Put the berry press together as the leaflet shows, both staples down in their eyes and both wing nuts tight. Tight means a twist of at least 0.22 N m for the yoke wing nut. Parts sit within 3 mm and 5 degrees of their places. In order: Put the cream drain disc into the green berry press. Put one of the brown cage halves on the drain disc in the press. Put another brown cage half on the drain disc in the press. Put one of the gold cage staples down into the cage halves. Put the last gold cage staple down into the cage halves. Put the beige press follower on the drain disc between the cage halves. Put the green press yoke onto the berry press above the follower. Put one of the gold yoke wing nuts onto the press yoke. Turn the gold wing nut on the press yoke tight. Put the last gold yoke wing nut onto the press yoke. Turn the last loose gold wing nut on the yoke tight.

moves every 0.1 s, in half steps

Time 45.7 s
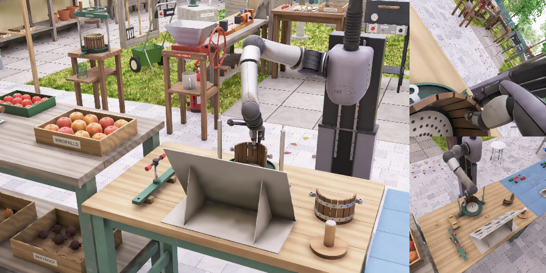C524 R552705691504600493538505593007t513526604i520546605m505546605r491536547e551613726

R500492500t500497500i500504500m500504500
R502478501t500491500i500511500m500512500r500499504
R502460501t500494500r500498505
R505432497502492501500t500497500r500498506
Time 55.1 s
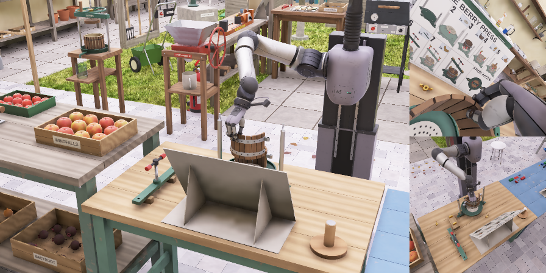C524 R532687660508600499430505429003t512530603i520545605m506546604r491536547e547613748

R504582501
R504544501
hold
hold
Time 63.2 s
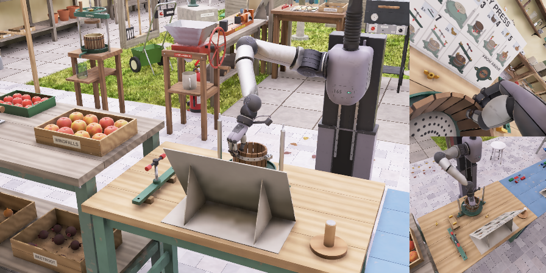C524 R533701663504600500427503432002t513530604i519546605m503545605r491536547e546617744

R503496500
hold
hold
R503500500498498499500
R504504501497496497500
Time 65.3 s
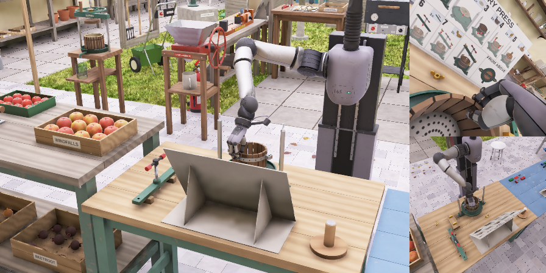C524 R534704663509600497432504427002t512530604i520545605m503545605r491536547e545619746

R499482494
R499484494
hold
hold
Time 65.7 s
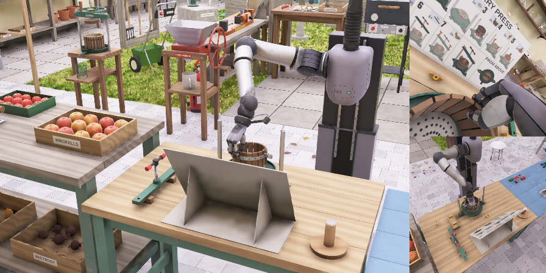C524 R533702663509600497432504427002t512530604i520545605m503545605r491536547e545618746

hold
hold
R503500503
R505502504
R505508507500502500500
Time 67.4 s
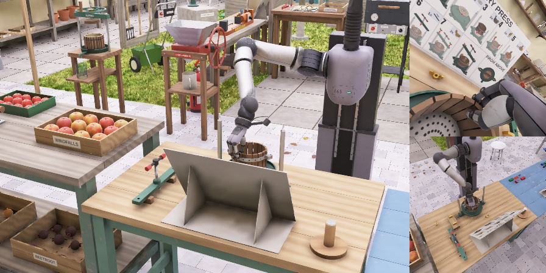C524 R534704663509600497431504428002t512530604i520545605m503545605r491536547e545619746

R501488498
R500482497t502532482i495481489
R499482494
R501484496
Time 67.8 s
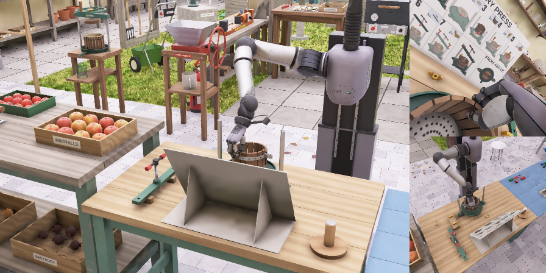C524 R533703663509600497431504428002t512530604i520545605m503545605r491536547e545618746

hold
hold
hold
hold
R503500500500502500500
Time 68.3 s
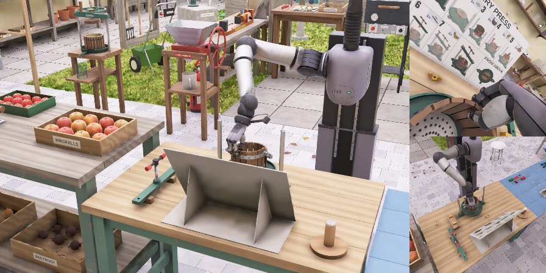C524 R533702663509600497431504428002t510530603i520544604m503546605r491536547e545618746

R503502500503506500500
R504508501504512501500
R504512501507516501500t505533482i496482490
R506514502506514502500e500508484
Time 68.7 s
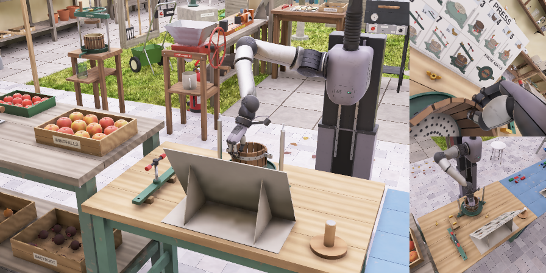C524 R533703663509600499428505431002t510530603i519544604m503546605r491536547e546618744

R504514501504510501500e499508489
R503512503
R503510503
hold
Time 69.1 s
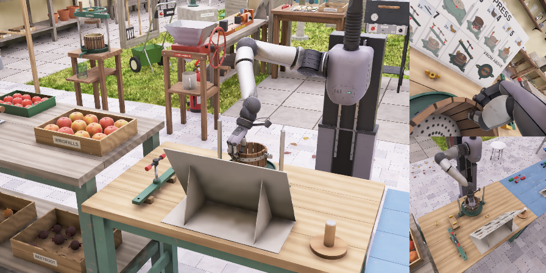C524 R534704663508600500425506435002t510530603i518544604m503546605r491536547e545618742

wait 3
R502504501
R500502500
R498498496
R498496493
R498496493
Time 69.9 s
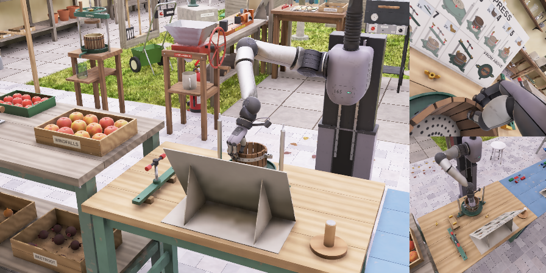C524 R533704663508600500425506435002t510530603i518544604m503546605r491536547e546618742

R499496494
hold
Rt507533482i497482491m500484491
hold
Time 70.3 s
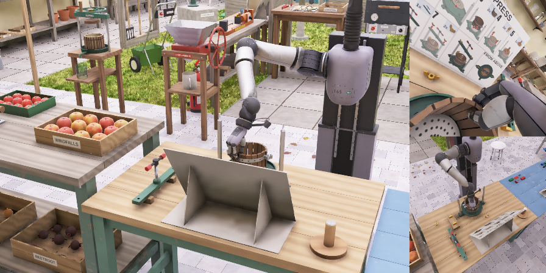C524 R533704662508600500425506435003t511530603i519544604m504546605r491536547e546618741

Rm500485492
Ri496482490m498487493
hold
R501496498501502498500m500485491
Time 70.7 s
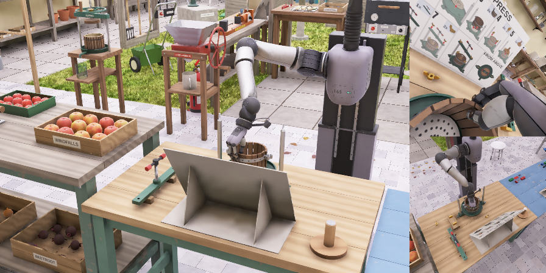C524 R533704662508600500425506435003t511530604i519544605m504546605r491536547e546618741

R501496496504504498500
R499496492508506496500
R499496489509506495500
R499500489508506496500
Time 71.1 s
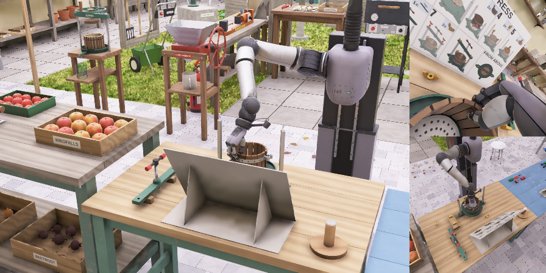C524 R533704661509600502423508436003t511530604i519544605m504546605r491536547e546617739

R501502493
R503504497
R503504503
R503502505
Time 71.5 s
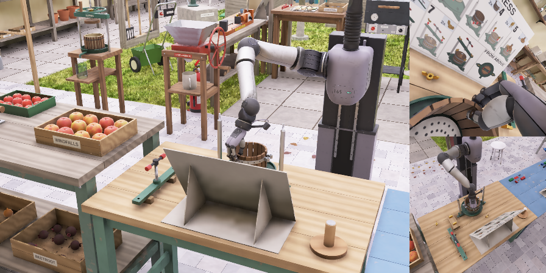C524 R532705660511599505422511438003t511530604i519544605m504546605r491536547e547617736

R504500508
R505498509
R504498511
R505498509
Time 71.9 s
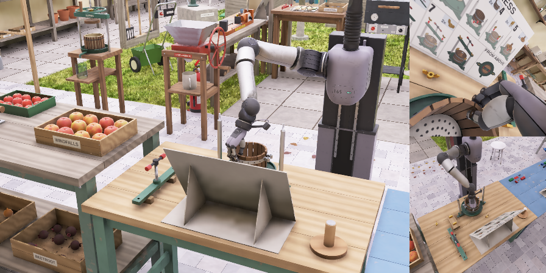C524 R533705661511599505422511438003t511530604i519544605m504546605r491536547e547617737

R504498508
hold
hold
hold
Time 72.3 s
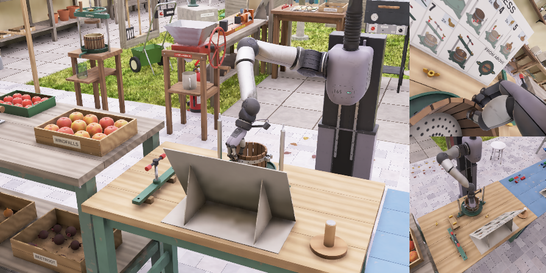C524 R533705662511599505422511438003t511530604i519544605m504546605r491536547e546617738

R502496501501498498500
R503496503
R503496503500496497500
R503496503500494497500
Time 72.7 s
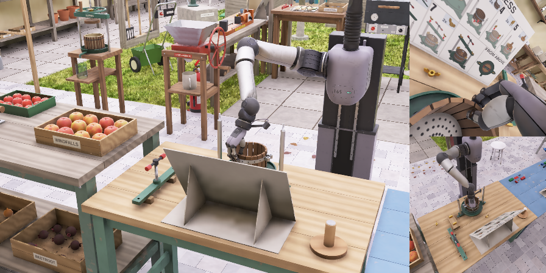C524 R533705662511599505423512437003t511530604i519544605m504546605r491536547e546617739

hold
R503496503500496497500
hold
R503498503501498498500
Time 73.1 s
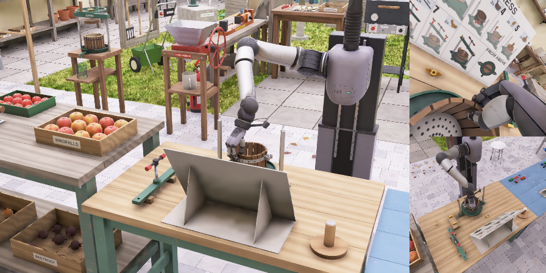C524 R533705663512599505425513436003t511530604i519544605m504546605r491536547e546617739

hold
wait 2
R503496500t507533481
hold
hold
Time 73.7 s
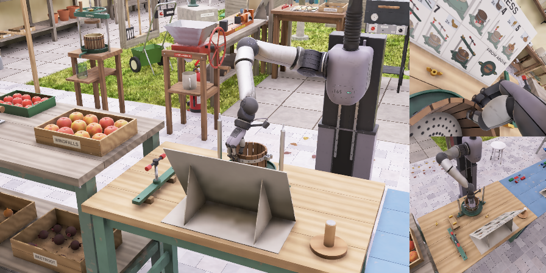C524 R533705663513599506425513435003t511530604i519544605m504546605r491536547e546617739

hold
R504496501497500500500
R506496502496500502500
R506498505493500502500
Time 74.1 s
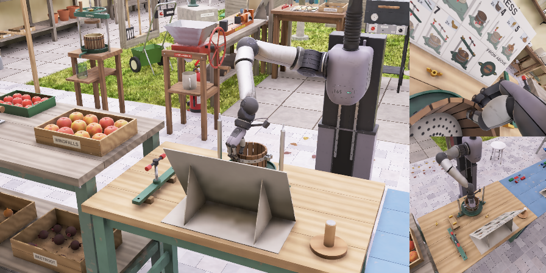C524 R533705663512599504425512435003t511530604i519544605m504546605r491536547e546618740

R506498505493500502500
R505500504495500503500
R505502504496500502500
hold
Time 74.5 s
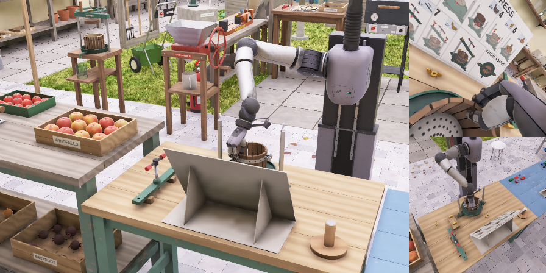C524 R534705663511599501425509435003t511530604i519544605m504546605r491536547e546618741

hold
hold
hold
Rt505526488i497486493m500488494
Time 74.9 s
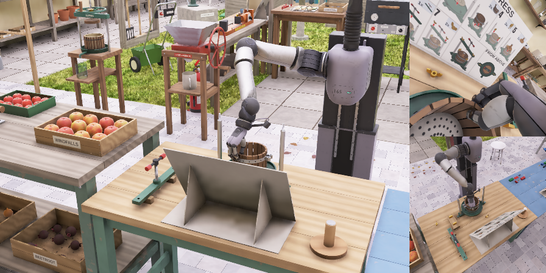C524 R534705663511599501425509435003t511529604i519544605m503546605r491536547e546618742

Rt502510497i499495498m500496498
Rt500499500i500501500m501501500
R503496500t500499500i500502500m503502500
R503496500t500498500i500503500m501503500
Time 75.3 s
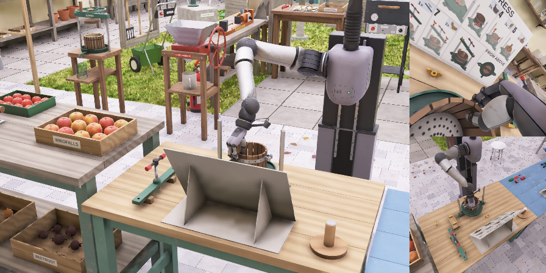C524 R534705663511599501425509435007t511527604i520546605m503548605r491536547e546618742

R501492498t500497500i499504500m500504500
R500478500t501494500i499508500m501507500r500499504
R500462497t501497500i500507500
R506440487499504502500r500499504
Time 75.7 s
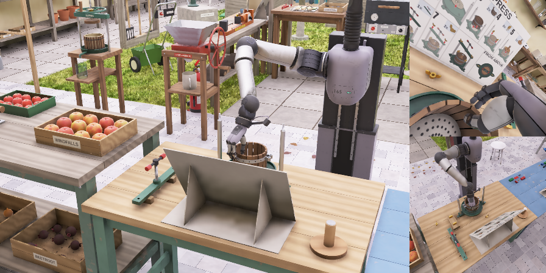C524 R533702663511599501425509435019t512522604i519554605m504554605r492535550e546617743

R520424470499508502500m501502500r500499504
R544416437497518500500i500501500r500499504
R556420414497530500500r500499503
R518426427494542501500
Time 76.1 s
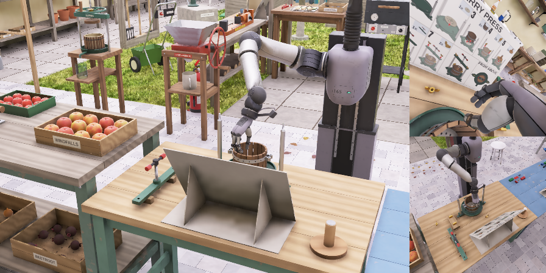C524 R538692656511599499420508440020t512523604i519555605m505556605r492534555e548612738

R464434462494552501500
R403446511493552502500
R368456547493546502500
R350468569496540502500
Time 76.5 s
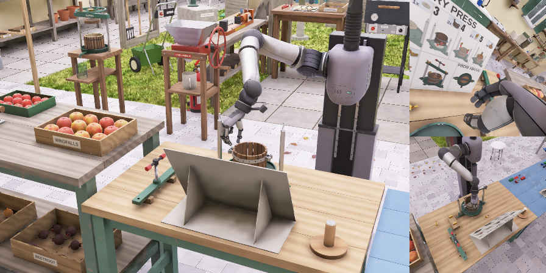C524 R525683654509599493407506465020t512523604i519555605m505556605r492534555e550609735

R346474578496538502500
R346476580496536502500
R345478582496536502500
R345478582497536503500
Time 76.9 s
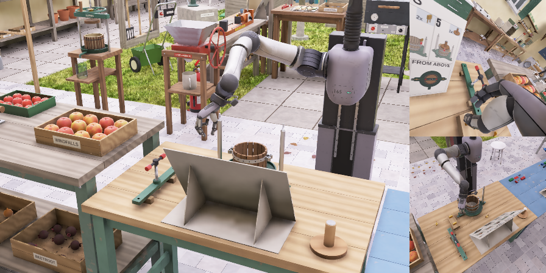C524 R502679666507599489402505483020t512523604i519555605m505556605r492534555e548612743

R346482583497538503500
R355494591496542505500
R372512599496546505500
R419546607495550506500
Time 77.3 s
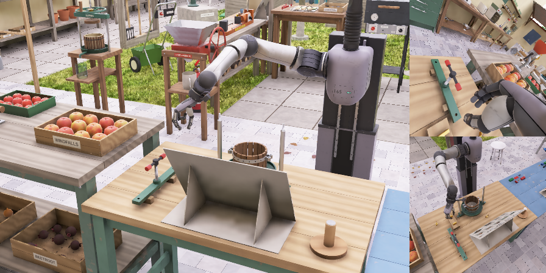C524 R482678677504599487400504501020t512523604i519555605m505556605r492534555e546616744

R475582606496552507500e489534548
R532608596496548507500
R572620583498542506500
R592620571496538505500
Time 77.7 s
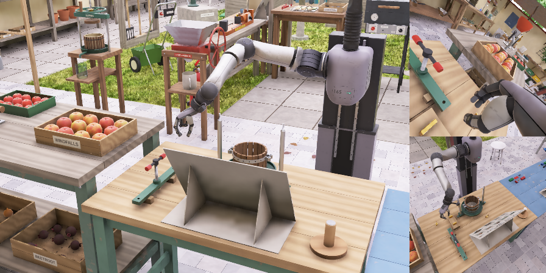C524 R481692692497599485404501527020t512523604i519555605m505556605r492534555e544621752

R594616562497534503500
R580594550497528503500
R560570537499520502500
R538542521
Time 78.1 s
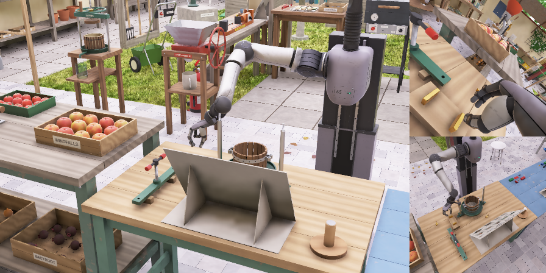C524 R494709701492598484409500542020t512523604i519555605m505556605r492534555e544625757

hold
R510508503500502500500
R504500501
hold
hold
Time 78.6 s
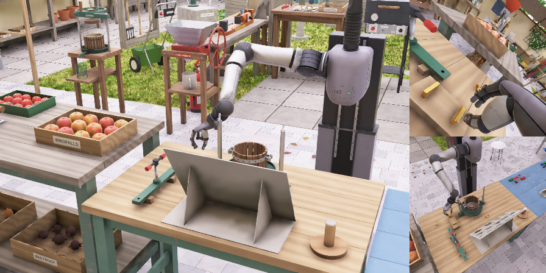C524 R495711702492598485410500544020t512523604i519555605m505556605r492534555e544626757

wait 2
Rt500499501i500502501m500499500
Rt500492502i499510503m500494497
Rt500481502i497522502m499485482
Rt501473499i496527498m500483468
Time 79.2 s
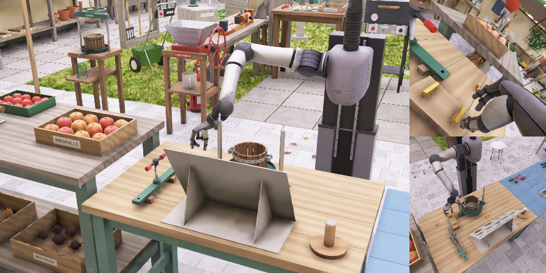C524 R495711702492599485410500544030t512514606i518567608m504547599r492534555e544626757

Rt501475497i496522496m501488468
Ri496513497m501497478
hold
Rm500500495
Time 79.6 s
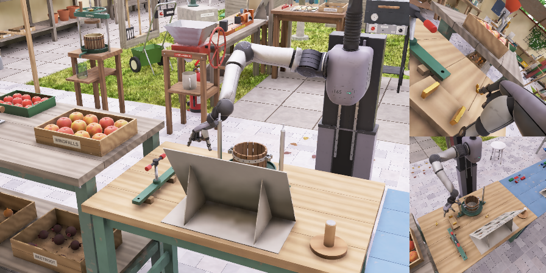C524 R495711702492598485410500544060t513490603i513588604m505537564r492534555e544626757

hold
Rt500508501i500492501
Rt500512501i500488501
Rt500515501i500488500
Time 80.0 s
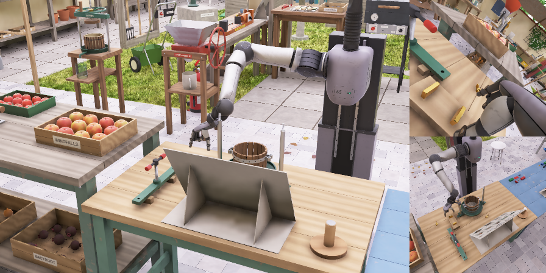C524 R495711702492599485410500544045t513499605i513577607m505536563r492534555e544626757

Rt500512500
Rt500505500
Rt500502500i500498500
Rt500508500i500490500m500500499r500500499
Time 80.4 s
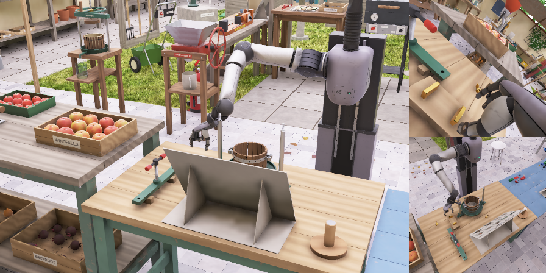C524 R495711702492599485410500544034t513507605i513572605m505536563r492534555e544626757

Rt500502500i500497500m500501500r500500501
Rt500509499i500491499m500500499r500500499
Rt500498500i500503500m500500501r500500501
R503502500
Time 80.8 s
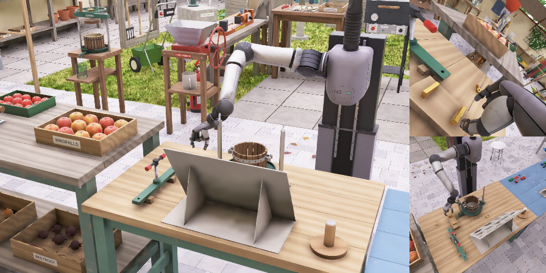C524 R495711702492599485410500544027t513512604i513567605m505536562r492534555e544626757

R504508498
R504518495
R504532493
R504542493m500500499
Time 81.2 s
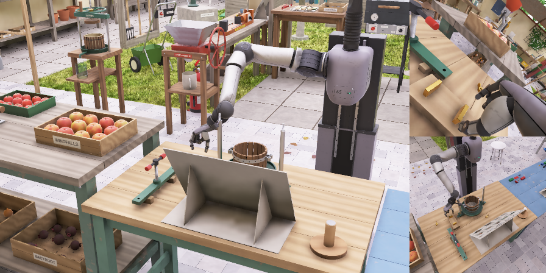C524 R495714701492598485410500544031t513509605i513570605m505537563r492534556e544626755

R502548491
R501542493
R501534493
R501522496
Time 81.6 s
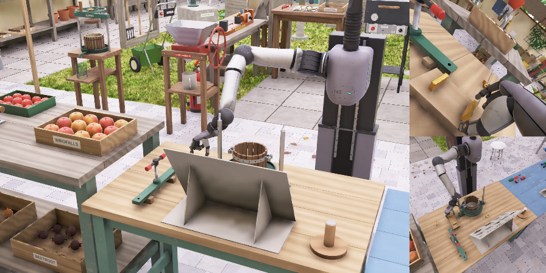C524 R495720700492599485410500544031t513509605i513570605m505537562r492534556e543627750

hold
hold
hold
hold
Rt500504500i500496500
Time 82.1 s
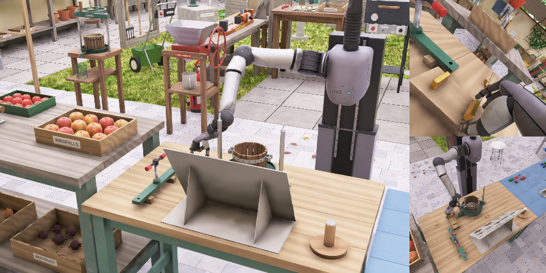C524 R495721700492598485410500544031t513509605i513570605m505537562r492534556e543628748

Rt500512500i500488500
Ri500488500
Rt500507500i500493500
Rt500503499i500496499r500500499
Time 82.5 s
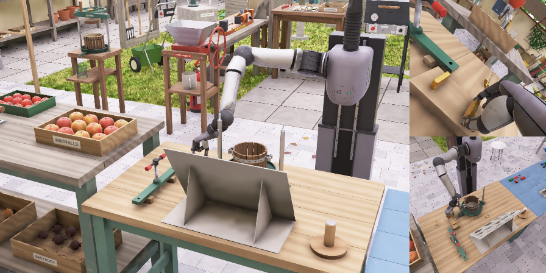C524 R495721700492598485410500544019t513517605i513561606m505536562r492534556e543628748

Rt501511497i501489497m500500498r500500497
Rt501518495i502482495m500500497
Rr500500498
Rt501520494i502480494m500500497r500500498
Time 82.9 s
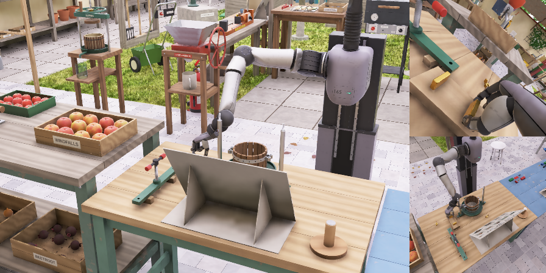C524 R495721700492599485410500544017t513519604i513560605m505536559r492534553e543628748

Rt502520495r500500498
R502496501i503480494m500500497r500500498
R502480501r500500498
R502460501
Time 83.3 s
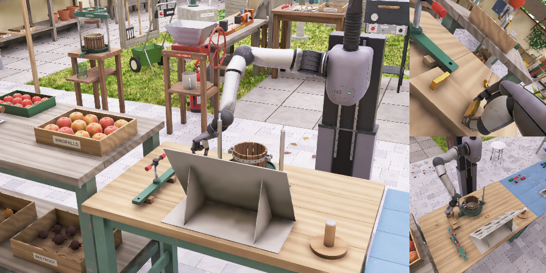C524 R495721700492599485410500544017t513519604i512560605m505537556r492534550e543628748

R501432498m500500498r500501498
R501408496500498500500
R500386484500490500500
R500370469500482500500t501519494m500501498r500501498e508480553
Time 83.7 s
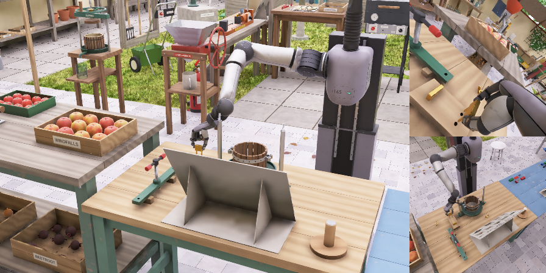C524 R495707699493598484409500542017t513519604i513560605m505537554r492535548e544624755

R498356452500472500500e510474542
R497344438500462500500
R496336429500458500500
R497332422500454500500
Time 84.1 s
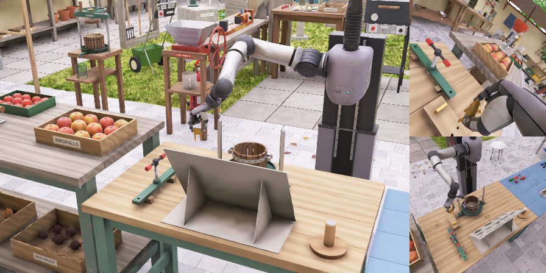C524 R494684690496598483403500524017t513519604i513560605m505538553r492536547e545620760

R506334414499452502500
R521342406500450500500
R545360392499446502500
R569384381500446500500
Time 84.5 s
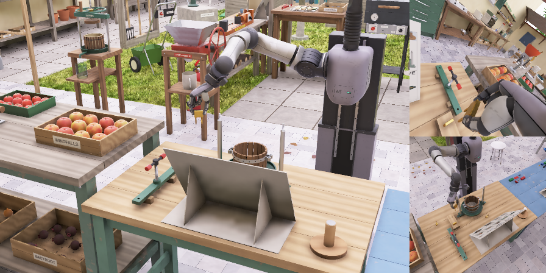C524 R496664678500598482400500502017t512519604i513560605m505538553r492536547e548611756

R594414373499446502500
R612442370500448500500
R624460369499450502500
R632474371500452500500
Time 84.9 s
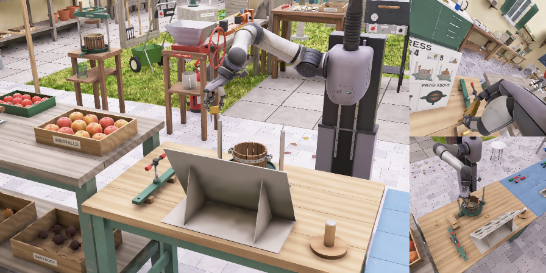C524 R513652656505598483404500472017t512519604i513560605m505538553r492536547e551604746

R638484373500452500500
R644496385500448500500
R647524419500442500500
R647554460498438499500
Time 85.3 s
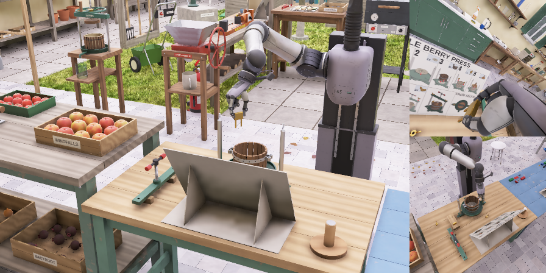C524 R532652641508599485413500450017t512519604i513560605m505538553r492536547e555600735

R629586516498438499500
R610606562498442499500
R591618593498446499500
R583622607498450499500
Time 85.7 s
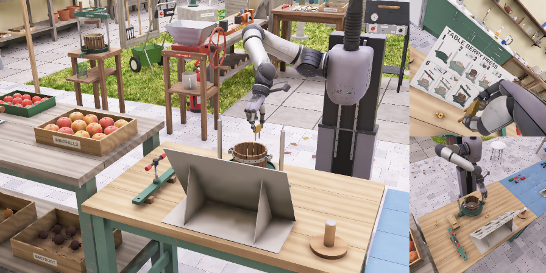C524 R551669648513599488435499424017t512519604i513560605m505538553r492536547e551605742

R578622610500454497500e461582598
R574614605501456498500
R561594586501464498500
R548570565500472500500
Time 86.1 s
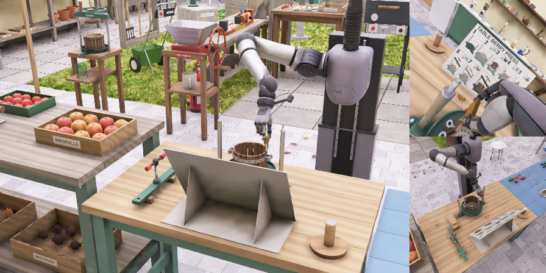C524 R561685663515598492453500412017t512519604i513560605m505538553r492536547e546616755

R531542538
hold
hold
hold
